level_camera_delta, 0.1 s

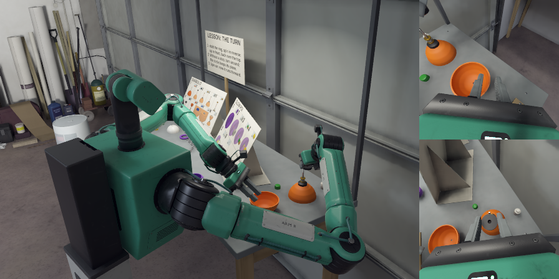R 326 708 1244, -15 71 69, 98 -1 22, 34. L 118 767 1145, 68 69 -26, -46 12 -88, 26. Base. Camera 871, -3 42 91, 100 7 0

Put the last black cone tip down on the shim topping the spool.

R497504513500501500491 L500500500 B500500500
